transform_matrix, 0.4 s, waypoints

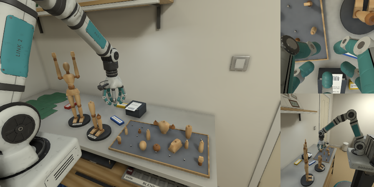R 534 -61 225, -1 0 -100, 91 40 0, 44, tips 0 -29 146, 28 -9 146, 18 24 146, -17 24 147, -28 -9 147. Camera -141 -408 600, 88 26 -41, 26 -96 -4
matrix: -0.404 0.915 -0.005 0.534 0.915 0.404 0.003 -0.061 0.005 -0.003 -1.000 0.225; gripper: 0.044; thumb: 0.000 -0.029 0.146; index: 0.028 -0.009 0.146; middle: 0.018 0.024 0.146; ring: -0.017 0.024 0.147; little: -0.028 -0.009 0.147

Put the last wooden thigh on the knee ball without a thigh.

matrix: -0.238 0.971 -0.004 0.549 0.971 0.238 -0.002 -0.210 -0.001 -0.005 -1.000 0.187
